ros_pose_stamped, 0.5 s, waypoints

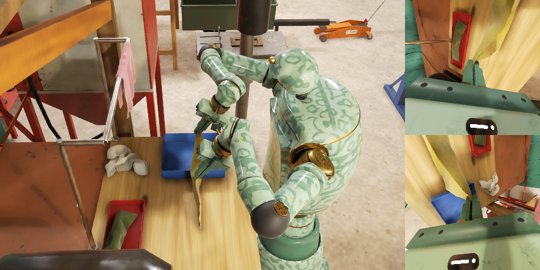R 410 1 302, 52 0 -85, 85 0 52, 2. L 407 206 300, 52 0 -85, -85 0 -52, 2. Base. Camera 403 1072 1235, 0 -75 -66, -100 1 0
right_pose: {position: {x: 0.4101, y: 0.0011, z: 0.3019}, orientation: {x: 0.682, y: 0.679, z: 0.194, w: 0.191}}
right_gripper: {position: 0.0019}
left_pose: {position: {x: 0.4072, y: 0.2058, z: 0.3003}, orientation: {x: -0.680, y: 0.682, z: -0.192, w: 0.191}}
left_gripper: {position: 0.0019}
base: {forward: 0.0000, left: 0.0000, turn_left: 0.000}

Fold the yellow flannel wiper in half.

right_pose: {position: {x: 0.4290, y: 0.0008, z: 0.2736}, orientation: {x: 0.689, y: 0.687, z: 0.166, w: 0.164}}
right_gripper: {position: 0.0000}
left_pose: {position: {x: 0.4256, y: 0.2053, z: 0.2723}, orientation: {x: -0.686, y: 0.688, z: -0.166, w: 0.166}}
left_gripper: {position: 0.0000}
base: {forward: 0.0000, left: -0.0002, turn_left: 0.000}
